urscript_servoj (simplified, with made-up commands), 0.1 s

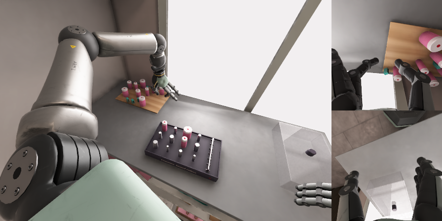R joints 129 48 -124 122 -74 20 69, 453 -253 149, 0 0 -100, 0 100 0, 126, tips 0 -75 145, 23 74 147, 0 74 147, -23 74 147. L joints 120 57 -131 82 -70 11 42, 594 491 109, 16 6 -99, -32 95 1, 36, tips 0 27 145, 23 -102 130, 0 -26 146, -23 -102 129. Torso joints 638. Base. Head 40 44. Camera 118 54 589, 55 47 -69, 65 -76 0
right: servoj([2.2574, 0.8333, -2.1660, 2.1278, -1.2862, 0.3430, 1.2090])
right: rq_move(0)
right: set_thumb([0.000, -0.075, 0.145])
right: set_index([0.023, 0.074, 0.147])
right: set_middle([0.000, 0.074, 0.147])
right: set_ring([-0.023, 0.074, 0.147])
left: servoj([2.0975, 0.9870, -2.2815, 1.4278, -1.2242, 0.1956, 0.7265])
left: rq_move(183)
left: set_thumb([0.000, 0.027, 0.145])
left: set_index([0.023, -0.102, 0.130])
left: set_middle([0.000, -0.026, 0.146])
left: set_ring([-0.023, -0.102, 0.129])
set_torso([0.638])
set_base([0.000, 0.000, 0.0000])
set_head([0.7027, 0.7613])

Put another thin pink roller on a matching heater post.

right: servoj([2.2580, 0.8332, -2.1658, 2.1277, -1.2869, 0.3442, 1.2088])
left: servoj([2.0568, 0.9949, -2.2829, 1.2571, -1.2078, 0.2274, 0.5503])
left: set_thumb([0.000, 0.028, 0.145])
